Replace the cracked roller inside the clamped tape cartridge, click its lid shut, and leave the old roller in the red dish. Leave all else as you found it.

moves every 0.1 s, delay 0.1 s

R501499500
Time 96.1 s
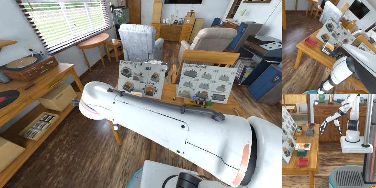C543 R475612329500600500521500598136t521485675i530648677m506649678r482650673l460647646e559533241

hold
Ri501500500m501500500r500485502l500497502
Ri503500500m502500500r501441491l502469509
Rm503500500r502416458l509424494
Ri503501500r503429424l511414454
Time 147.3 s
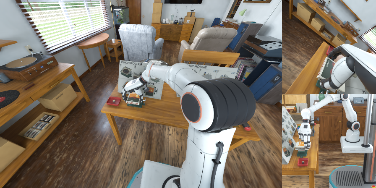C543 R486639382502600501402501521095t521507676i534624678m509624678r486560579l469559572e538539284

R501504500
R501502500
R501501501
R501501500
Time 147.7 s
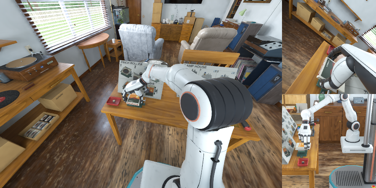C543 R486642382502600501402501521096t522507676i534624678m509624678r485561580l469559572e538539285

R501502500
R501501499
hold
hold
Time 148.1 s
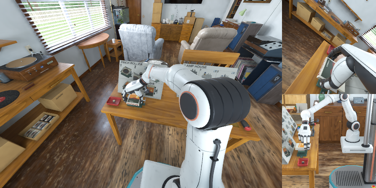C543 R486642382502600501402501521095t521508677i534624678m509624678r485561580l469559572e538540286

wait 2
Rt500510500i500495500m500495499
Rt500499500i500499500m500499500
Ri500501500m500501500
Rt500498500i500501500m500501500
Rt500498500i500502500m500502500
Rt500497500i500503500m500502500
Rt500494500i500507500m500507500r500500504l501498504
Rt500496500i500505500m500505500r500499506l500498505
Rr501495507l501498508
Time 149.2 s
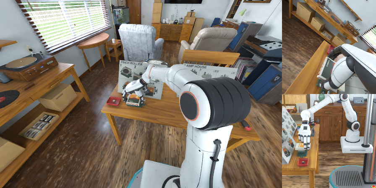C543 R486642382502600501402501521106t521503677i534630678m509629678r485561580l469559573e538540285

Rr500498508l501499506
R501493499r500501505l500500504
R501481499499500501500r500501505l500500502
R510476503r500500503l500500502
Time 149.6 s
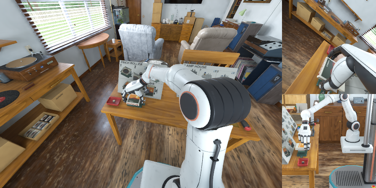C543 R486642382502600501402501521111t521500676i534633678m509633678r486558590l469556581e538540285

R526482509
R537492512r500499502l501500502
R541498513r500499501l501499501
R534504511l501499501
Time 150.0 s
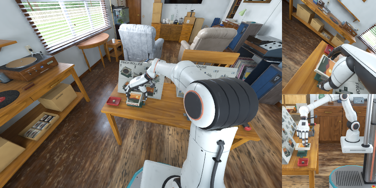C543 R495634386501600501402500521111t521500676i534633678m509633678r486558593l469556583e541539285

R520510506
R508513502
R503512500
R501511499
